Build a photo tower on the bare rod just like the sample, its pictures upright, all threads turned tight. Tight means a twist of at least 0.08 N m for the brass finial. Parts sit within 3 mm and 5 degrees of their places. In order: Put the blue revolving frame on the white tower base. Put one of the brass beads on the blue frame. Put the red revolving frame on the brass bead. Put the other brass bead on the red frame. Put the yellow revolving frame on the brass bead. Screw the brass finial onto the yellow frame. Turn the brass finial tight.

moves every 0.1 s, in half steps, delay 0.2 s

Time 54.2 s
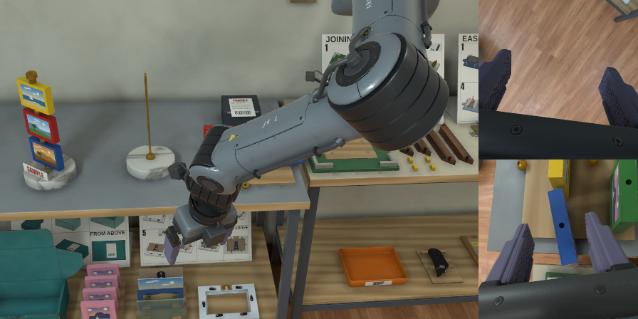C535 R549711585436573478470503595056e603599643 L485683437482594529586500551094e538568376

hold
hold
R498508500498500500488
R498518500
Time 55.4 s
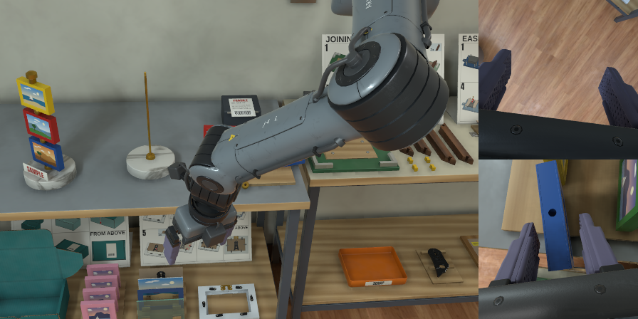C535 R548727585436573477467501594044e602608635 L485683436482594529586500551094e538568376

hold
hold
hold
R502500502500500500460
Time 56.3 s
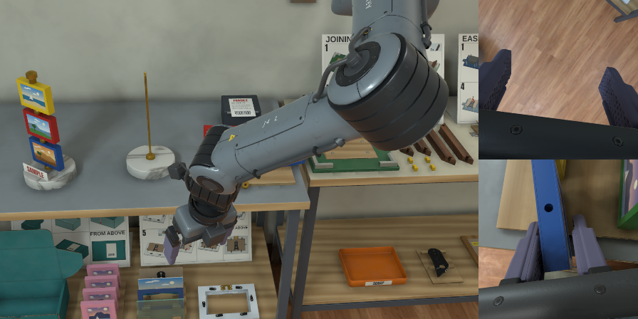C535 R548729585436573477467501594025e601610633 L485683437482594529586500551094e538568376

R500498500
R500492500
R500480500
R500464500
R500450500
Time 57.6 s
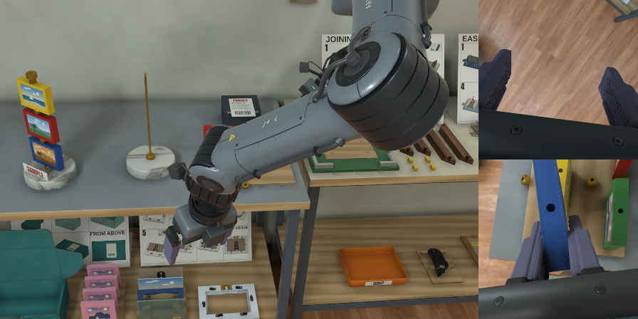C535 R541702585436573478468500595024e600594647 L485683437482594529586500551094e538568376

R411446492498502500500
R411446492500504500500
R413446492
R411446492500502502500
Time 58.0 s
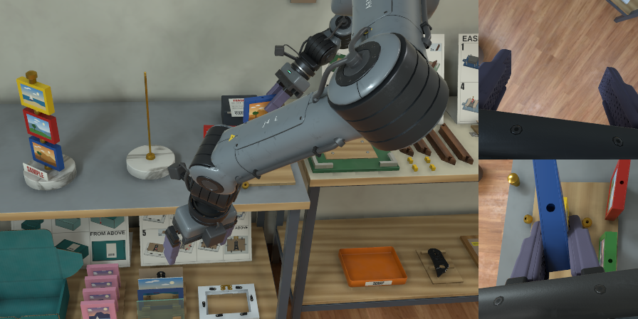C535 R525692584435573479469500595024e593592652 L485683437482594529586500551094e538568376

R411446494
R411446494498502500500
R411446494500504500500
R411446494
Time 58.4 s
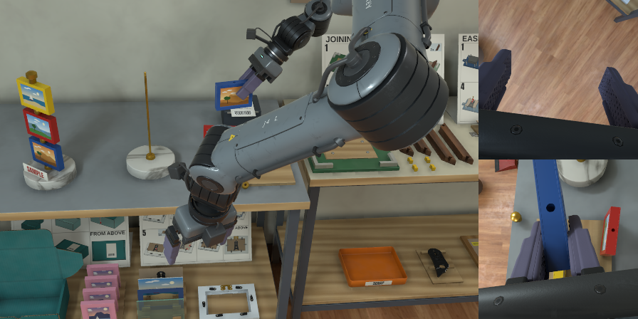C535 R503678582435573481471500596024e586593653 L485683437482594529586500551094e538568376

R413446492500502500500
R411446494500502500500
R411446494500504500500
R413448494
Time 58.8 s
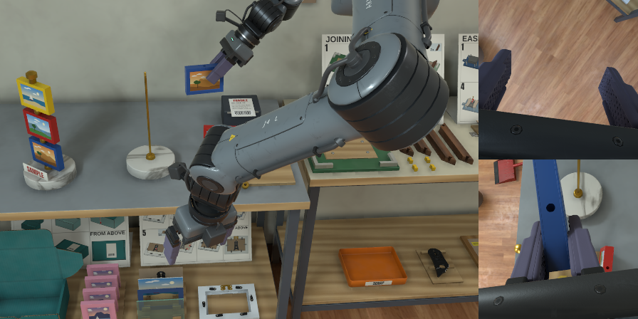C535 R486668580434573482473500596024e577596653 L485683436482594529586500551094e538568376

R423452495500502500500
R435460495
R453472495
R471482495
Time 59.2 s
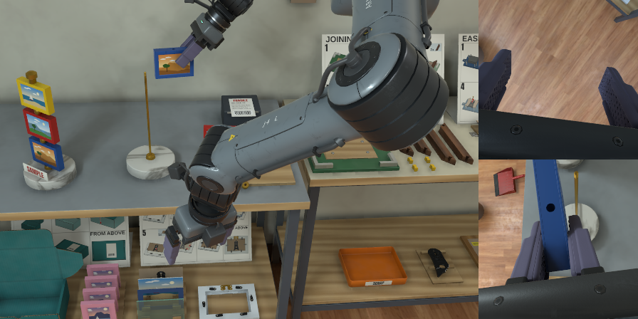C535 R466656579434573484476500597024e564601650 L485683437482594529586500551094e538568376

R486492500500502500500
hold
hold
hold
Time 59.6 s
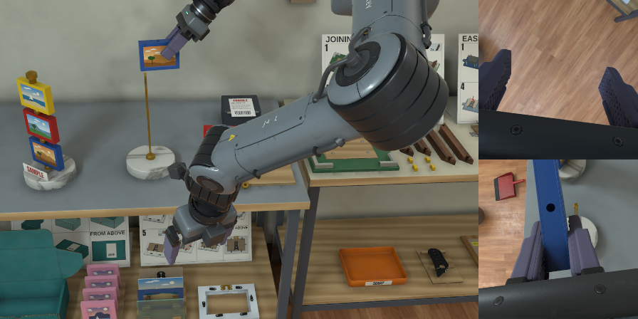C535 R457651578434573484476500597024e557604647 L485683437482594529586500551094e538568376

R496500502
R488502503
R477504509
R471506511
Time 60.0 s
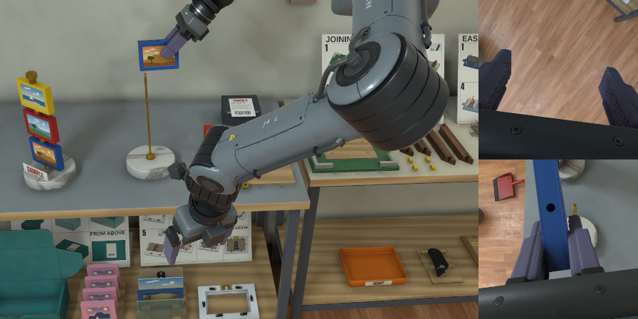C535 R457651578434573485477500597024e557604647 L485683437482594529586500551094e538568376

R467506512498498500500
R469508512
R475510511
R485514506
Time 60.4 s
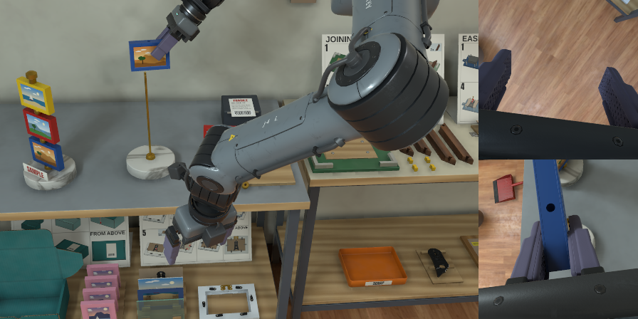C535 R450652581434573483476500597024e554605646 L485683437482594529586500551094e538568376

R494514503
R498512502
R500512502
R500510500
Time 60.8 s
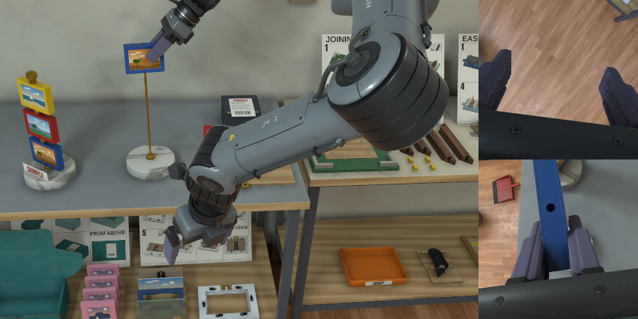C535 R447655582434573483476500597024e553606645 L485683437482594529586500551094e538568376

R500508500
R500504500
hold
hold
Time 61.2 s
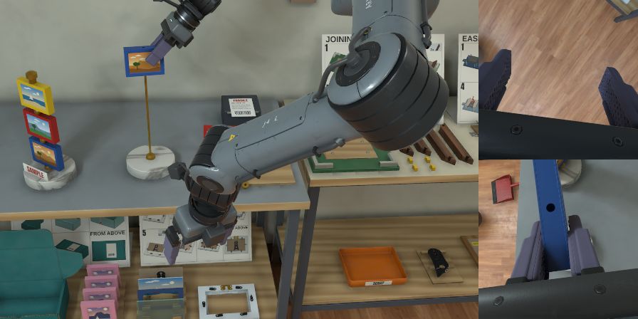C535 R447657582434573483476500597024e553606644 L485683437482594529586500551094e538568376

R500506500
R500514500
R502528500
R500540500
R500556500
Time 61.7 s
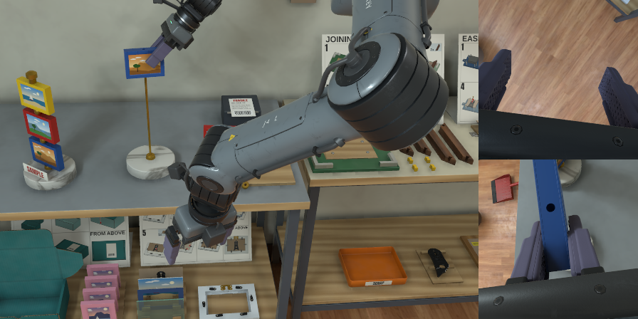C535 R447659582434573483476500597024e553607644 L485683437482594529586500551094e538568376

R500570498
R500578498e509528475
R500582500
R502584500
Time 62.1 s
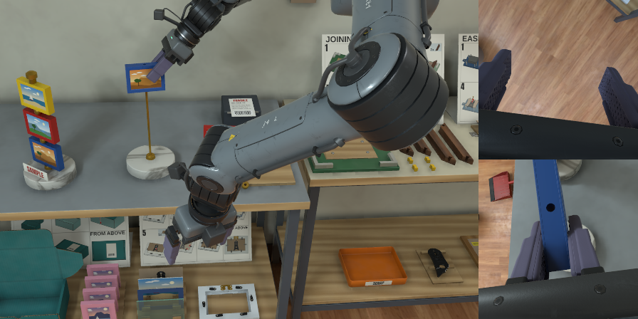C535 R447671582434573483476500597024e555610641 L485683437482594529586500551094e538568376

R502582500
R502584500
R500584500
R500582500
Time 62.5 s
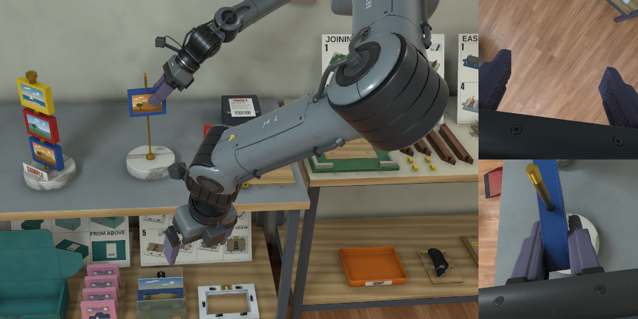C535 R447690582434573483476500597024e555616635 L485683437482594529586500551094e538568376

R500580500
R500576500
R500566500
R502550500
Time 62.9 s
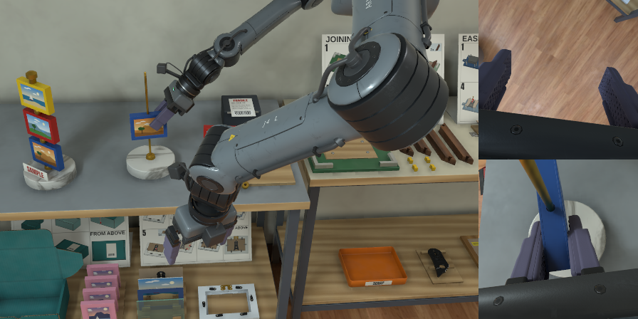C535 R447706582434573483476500597024e552621627 L485683437482594529586500551094e538568376

R502536500
R500522500
R500510500
R500502500
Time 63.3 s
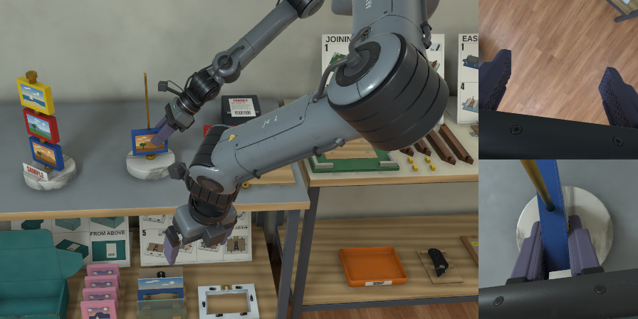C535 R447720582434573483476500597024e549625621 L485683437482594529586500551094e538568376

hold
hold
R500500500500500500532
hold
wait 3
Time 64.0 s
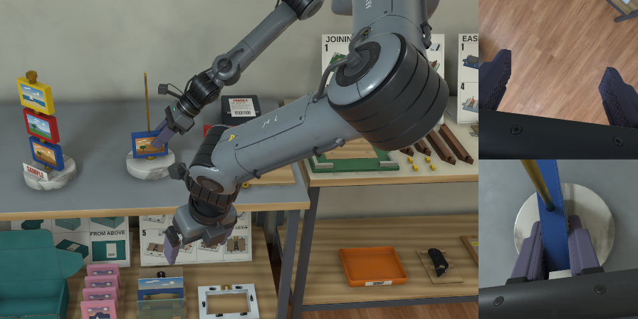C535 R447721582434573484476500597024e549625620 L485683437482594529586500551094e538568376

hold
hold
hold
R504498502
R508490503
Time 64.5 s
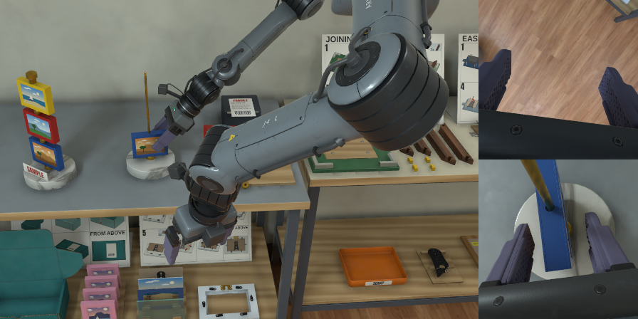C535 R447721582434573483476500597056e549625620 L485683437482594529586500551094e538568376

R519480504
R531468507
R543460507502498498500e545484539
R549456506502494498500
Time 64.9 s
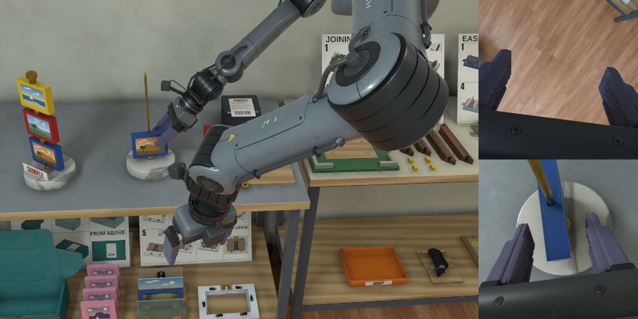C535 R450718582434573483476500597056e551624622 L485683437482594529586500551094e538568376

R554466498504486498500
R559482487507476495500
R563500473511466491500
R566514462515456488500
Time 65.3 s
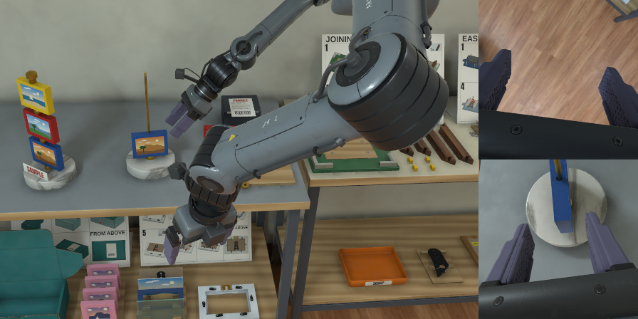C535 R461710583436575481469498595056e560619632 L485683437482594530586500551094e538568376

R568522458519448486500
R570528458519446486500
R570528458519446486500
R572528458519446486500
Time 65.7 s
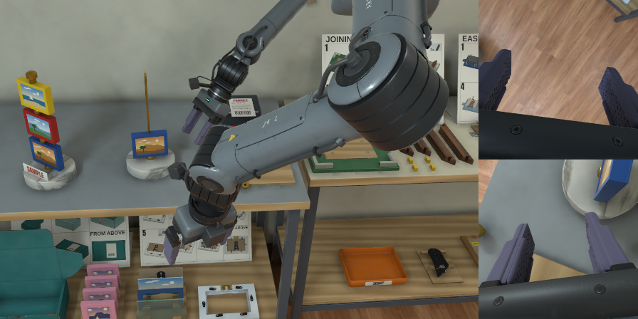C535 R476713575452583471438491578056e560615637 L485683437482594529586500551094e538568376

R570528458519446486500
R570528460518448484500
R572526462518448484500
R572526462519446486500
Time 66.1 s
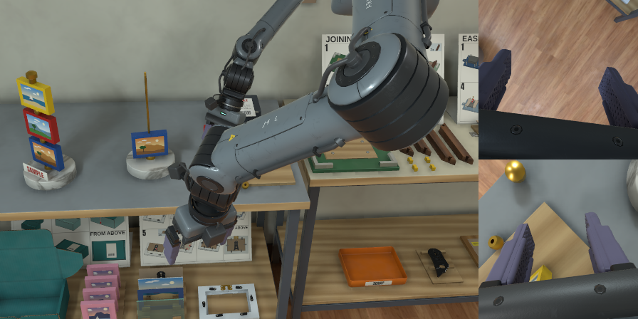C535 R492719566474591468411490545056e555615636 L485683437482594529586500551094e538568376

R566526464517448486500e454510471
R557522469515456488500e442502472
R544516479513466490500e445498476
R531510486509478493500e462498480
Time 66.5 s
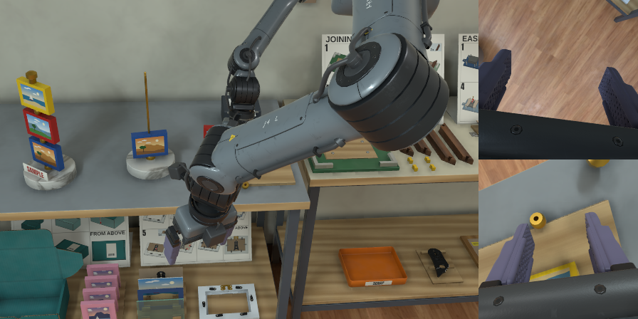C535 R507725558495597475400497506056e547617631 L485683437482594529586500551094e538568376

R517506492506488495500e478500486
R506502497502494498500
hold
hold
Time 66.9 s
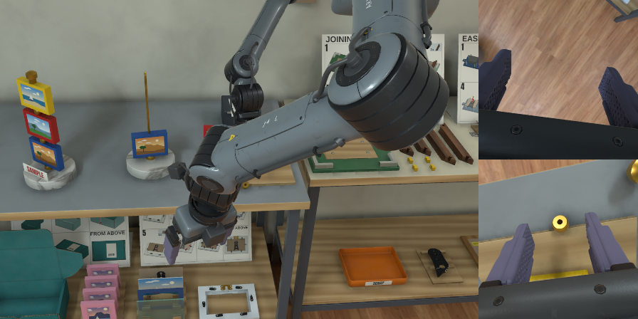C535 R513727555502598481400501491056e538617627 L485683436482594529586500551094e538568376

hold
R500508498500502500482
R502518496e491502491
R501528494498500502500e480502486
R497534494e478502480
